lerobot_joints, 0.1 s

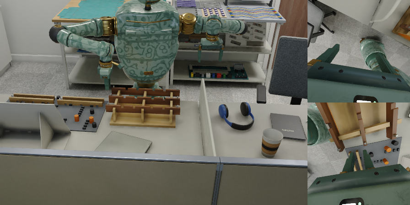R joints 113 59 -104 123 -118 99 -45, 434 -251 150, -1 1 -100, 98 -21 -1, 26. L joints 77 81 -45 140 153 -134 109, 333 327 234, 0 0 -100, 0 -100 0, 110. Torso joints 239. Base. Camera 2011 -216 1007, -84 11 -52, 13 99 1
{"right_j1.pos": 113.2, "right_j2.pos": 58.9, "right_j3.pos": -104.4, "right_j4.pos": 123.0, "right_j5.pos": -118.1, "right_j6.pos": 99.3, "right_j7.pos": -45.3, "right_grip.pos": 23, "left_j1.pos": 77.1, "left_j2.pos": 81.4, "left_j3.pos": -44.6, "left_j4.pos": 139.7, "left_j5.pos": 153.4, "left_j6.pos": -134.2, "left_j7.pos": 108.6, "left_grip.pos": 100, "t1.pos": 238.5, "forward.pos": 0.0, "left.pos": 0.0, "turn_left.pos": 0.0}

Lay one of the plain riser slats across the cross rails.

{"right_j1.pos": 115.2, "right_j2.pos": 69.8, "right_j3.pos": -106.6, "right_j4.pos": 129.3, "right_j5.pos": -120.2, "right_j6.pos": 101.4, "right_j7.pos": -50.6, "right_grip.pos": 23, "left_j1.pos": 77.1, "left_j2.pos": 81.4, "left_j3.pos": -44.6, "left_j4.pos": 139.7, "left_j5.pos": 153.5, "left_j6.pos": -134.4, "left_j7.pos": 108.7, "left_grip.pos": 100, "t1.pos": 238.5, "forward.pos": 0.0, "left.pos": 0.1, "turn_left.pos": 0.0}
